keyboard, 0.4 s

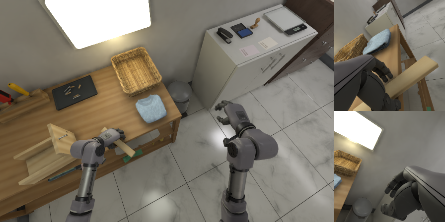R 227 585 251, -19 90 38, -6 -40 91, 23, tips 15 28 124, 22 66 125, 5 66 125, -11 40 66, -27 38 60. L -271 810 174, 0 100 0, -62 0 -78, 51, tips 15 -13 125, 23 -79 126, 5 -79 126, -14 -78 122, -34 -76 110. Base. Head 0 66. Camera 1608, 0 91 41, 100 0 0

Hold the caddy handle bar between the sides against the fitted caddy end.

L> r6 thumb 0 -1 0
